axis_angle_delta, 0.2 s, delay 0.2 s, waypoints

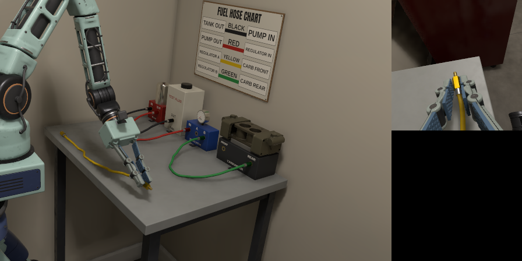R 355 -141 68, 10 -77 -63, -99 -12 -1, 15. Base. Camera -186 -954 580, 62 71 -34, 77 -62 12

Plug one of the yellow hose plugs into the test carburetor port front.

position: 9.2 1.1 2.9; rotation: -0.01 -0.01 1.00 16.1; gripper: 0.0
base: 0.0 0.0 0.0
